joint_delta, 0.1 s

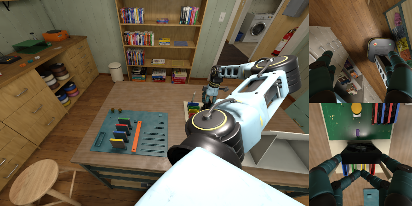R joints 61 115 -99 72 -64 61 10, 140 -722 128, 0 1 -100, -48 88 1, 73, tips 19 -43 131, 19 46 131, -19 6 125, -19 -6 125. L joints 98 104 -96 139 -90 93 -55, 299 357 230, 0 0 -100, 0 -100 0, 112, tips 19 66 131, 19 -66 131, -19 -66 131, -19 66 131. Torso joints 757. Base. Head -55 44. Camera 98 -68 661, 41 -59 -70, -82 -57 0

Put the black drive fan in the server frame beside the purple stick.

R497499502502496500505485t500527496i500459491m500492496r500508496 B500500500
